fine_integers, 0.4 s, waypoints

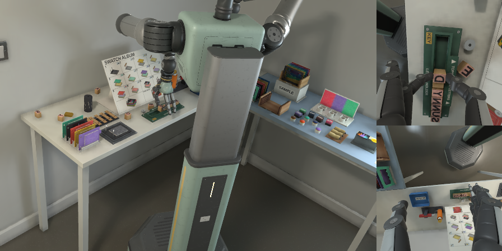R 409 -221 365, 0 0 -100, -50 86 0, 126, tips 0 -75 145, 23 74 147, 0 74 147, -23 74 147. L 433 65 48, -7 8 -99, 85 52 -2, 21, tips 0 21 144, 23 -87 142, 0 -18 146, -23 -78 145. Base. Camera -1231 642 1074, 77 -35 -54, -32 -94 15
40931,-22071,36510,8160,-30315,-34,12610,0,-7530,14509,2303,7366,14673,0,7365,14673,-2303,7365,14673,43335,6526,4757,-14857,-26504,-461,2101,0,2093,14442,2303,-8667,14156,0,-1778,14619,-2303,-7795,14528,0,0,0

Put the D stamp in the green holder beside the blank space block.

40904,-22095,36512,8163,-30314,-40,12610,0,-7528,14510,2303,7361,14675,0,7361,14675,-2303,7361,14675,43353,6372,3927,-14869,-26523,-463,2301,0,2194,14442,2303,-8767,14106,0,-1890,14628,-2303,-7784,14536,5,1,-3
